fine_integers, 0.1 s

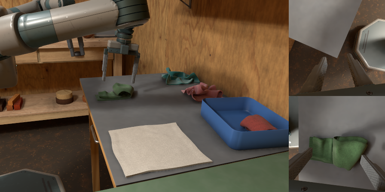R 527 -160 878, -13 3 -99, 96 -24 -14, 122. L 443 169 940, 9 -24 -97, -94 -34 0, 50. Base. Camera 76 -1135 1203, 48 80 -35, 86 -51 3
52716,-16027,87772,-23891,-18643,1292,12186,44262,16901,93972,24381,-17098,3164,5035,0,0,0

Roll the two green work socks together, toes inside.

54451,-16517,86687,-24244,-18920,863,12186,44259,16887,93959,24381,-17099,3164,5035,9,13,0
